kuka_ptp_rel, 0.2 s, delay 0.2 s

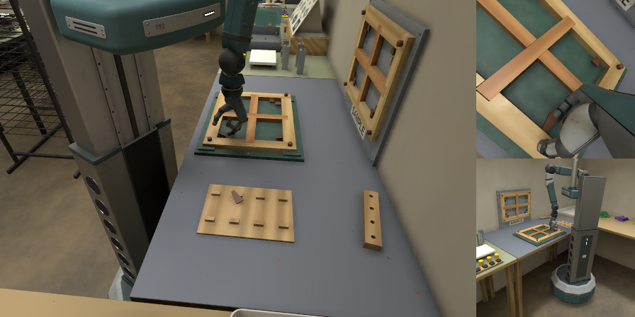R joints -83 76 121 -17 54, 55 270 845, -53 -29 -80, 70 39 -60, 29, tips 15 17 125, 15 77 125, 6 44 74. Torso joints 900. Base. Camera 572 -389 1366, -45 65 -62, 82 57 1

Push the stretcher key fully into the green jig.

PTP_REL {A1 -0.06, A2 -0.06, A3 0.22, A4 -0.16, A5 0.06}
GRIP(29.6)
SET_index({index_x 0.6, index_y -0.9, index_z 0.7})
